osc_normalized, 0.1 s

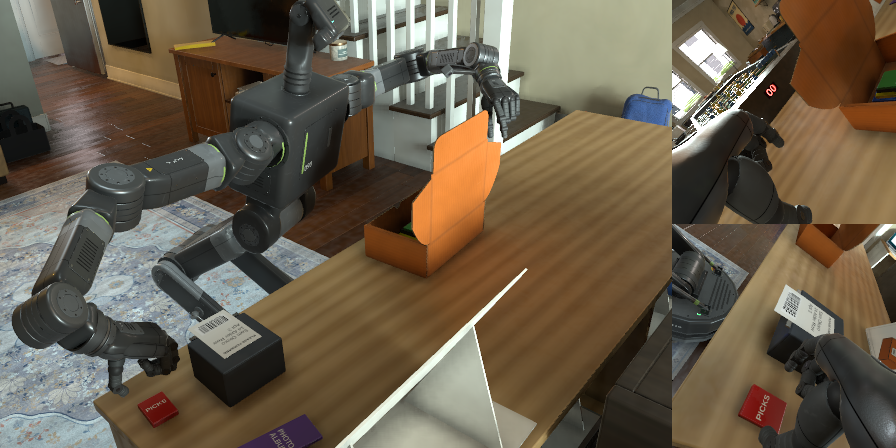R 208 -702 66, -4 2 -100, 37 93 1, 45, tips 15 6 120, 16 88 122, 6 44 74, -10 40 66, -21 39 60. L 488 261 173, 21 -26 -94, -59 74 -34, 49, tips 15 -3 125, 15 -90 125, 6 -44 74, -10 -40 66, -22 -39 59. Base. Camera 860 -1185 728, -45 76 -48, 88 48 -6

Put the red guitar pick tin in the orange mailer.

[0.000, 0.000, 0.000, 0.000, 0.000, 0.000, 0.09, 0.000, 0.007, -0.006, 0.000, -0.006, -0.013, 0.000, 0.000, 0.000, 0.000, 0.000, 0.000, 0.000, 0.000, 0.000, 0.000, 0.000, 0.000, 0.000, 0.000, 0.000, -0.01, 0.000, 0.000, 0.000, 0.000, 0.000, 0.000, 0.000, 0.000, 0.000, 0.000, 0.000, 0.000, 0.000, 0.000, 0.000, 0.000, 0.000, 0.000]
